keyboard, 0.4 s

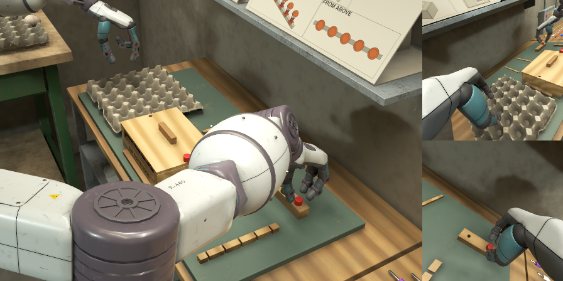R 216 720 809, 0 100 0, 87 0 49, 24, tips 21 36 153, 30 80 154, 5 80 155. L -253 627 1297, 9 98 -20, -99 7 -13, 24, tips 21 -27 153, 22 -89 155, 8 -55 92. Base. Camera 801, 1 58 81, 100 -2 0

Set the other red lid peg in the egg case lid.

R> f11 s1 x13 thumb 0 5 0 index 0 -5 0 middle 0 -7 0
